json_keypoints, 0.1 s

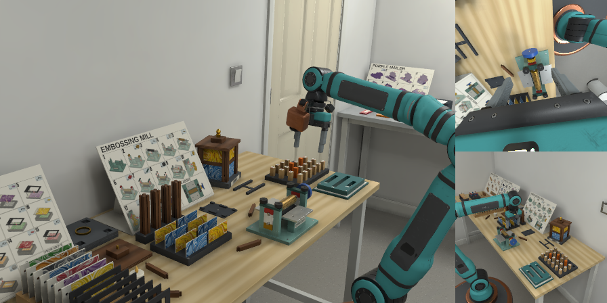R 352 -99 244, 4 17 -98, -98 20 0, 80. Base. Camera -57 1508 756, 38 -87 -31, -91 -41 2
{"arm": {"points": [348.2, -119.9, 362.6, 401.3, -109.5, 244.4, 303.6, -89.2, 244.4]}, "base": [0.0, 0.0, 0.000]}

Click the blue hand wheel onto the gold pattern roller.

{"done": true}
